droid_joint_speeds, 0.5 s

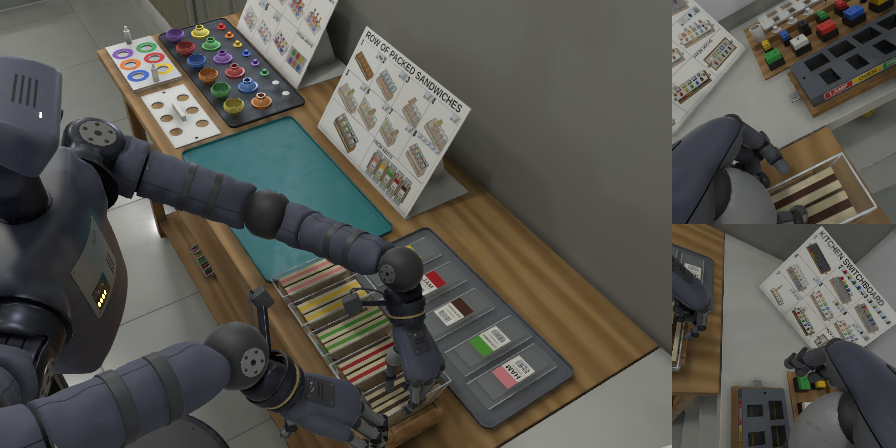R joints -15 131 24 121 96 -48 55, 492 -275 302, 0 0 -100, 100 0 0, 96, tips 15 -12 123, 21 106 124, 4 106 125, -13 107 122, -28 104 102. L joints 65 -1 -51 57 68 -72 -13, 605 -114 113, -21 -12 -97, -50 87 0, 19, tips 15 -23 124, 15 -71 125, 7 -43 73, -10 -41 63, -22 -40 58. Torso joints 700. Base. Camera 492 -704 1111, 1 71 -71, 100 -1 0

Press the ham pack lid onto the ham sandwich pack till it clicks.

[0.00, 0.00, 0.00, 0.00, 0.00, 0.00, 0.00, 0.00, 0.000, 0.000, 0.000, 0.000, 0.000, 0.000, 0.000, 0.000, 0.000, 0.000, 0.000, 0.000, 0.000, 0.000, 0.000, 0.27, -0.03, 0.11, 0.02, 0.07, -0.25, 0.14, 0.80, 0.000, 0.000, 0.000, 0.000, 0.000, 0.000, 0.000, 0.000, 0.000, 0.000, 0.002, 0.006, 0.001, 0.002, 0.003, 0.000, 0.000, 0.000, 0.000]
